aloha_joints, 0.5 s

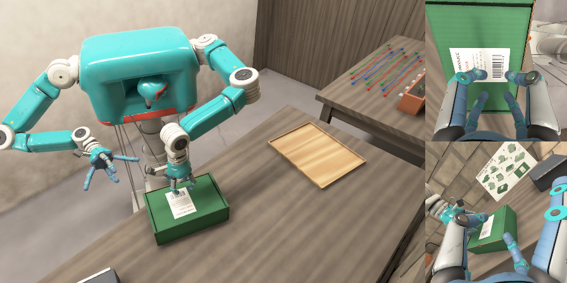R joints 17 57 -57 142 145 50 78, 398 -158 949, 89 44 -13, -11 -7 -99, 39, tips 0 -26 123, 96 0 108, 0 26 123, -93 0 111. L joints 90 29 -85 85 -87 77 -55, 473 48 908, 1 -1 -100, -62 -79 0, 43, tips 0 28 123, 28 0 124, 0 -28 124, -28 0 123. Torso joints 437. Base. Camera 1105 -14 1676, -71 20 -67, 29 96 -2
[1.574, 0.512, -1.485, 1.476, -1.516, 1.349, -0.968, 0.34, 0.000, 0.028, 0.123, 0.028, 0.000, 0.124, 0.000, -0.028, 0.124, -0.028, 0.000, 0.123, 0.303, 1.000, -0.991, 2.472, 2.528, 0.880, 1.366, 0.31, 0.000, -0.026, 0.123, 0.096, 0.000, 0.108, 0.000, 0.026, 0.123, -0.093, 0.000, 0.111, 0.437, 0.000, 0.000, 0.000]

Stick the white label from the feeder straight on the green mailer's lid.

[1.589, 0.812, -1.479, 1.797, -1.474, 1.360, -0.947, 0.44, 0.000, 0.035, 0.124, 0.035, 0.000, 0.123, 0.000, -0.035, 0.124, -0.035, 0.000, 0.123, 0.304, 1.001, -0.991, 2.475, 2.531, 0.883, 1.365, 0.31, 0.000, -0.026, 0.123, 0.096, 0.000, 0.108, 0.000, 0.026, 0.123, -0.097, 0.000, 0.108, 0.436, 0.000, 0.000, 0.000]
